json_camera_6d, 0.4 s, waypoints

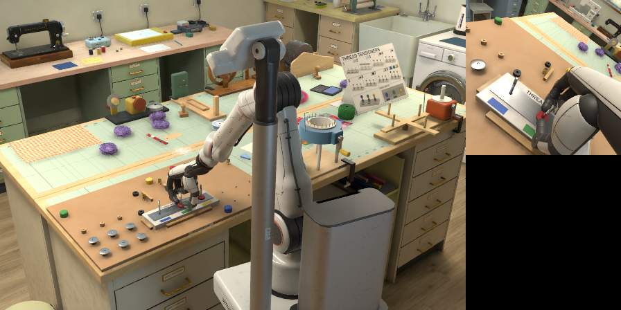R -179 176 1886, -8 93 37, -74 -30 60, 7, tips 24 46 155, 26 84 158, 9 64 89, -15 61 79, -32 59 73. Base. Camera 1042, 0 -89 -45
{"arm": {"position": [-0.179, 0.176, 1.886], "rotation": [-0.669, 0.223, -0.709, -0.739, -0.303, 0.602], "gripper": 0.007, "thumb": [0.024, 0.046, 0.155], "index": [0.026, 0.084, 0.158], "middle": [0.009, 0.064, 0.089], "ring": [-0.015, 0.061, 0.079], "little": [-0.032, 0.059, 0.073]}, "base": [0.000, 0.000, 0.000]}

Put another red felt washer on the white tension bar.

{"arm": {"position": [-0.182, 0.124, 1.878], "rotation": [-0.669, 0.224, -0.708, -0.738, -0.307, 0.600], "gripper": 0.014, "thumb": [0.024, 0.042, 0.154], "index": [0.025, 0.092, 0.157], "middle": [0.009, 0.063, 0.095], "ring": [-0.015, 0.059, 0.083], "little": [-0.031, 0.058, 0.076]}, "base": [0.000, 0.000, 0.000]}
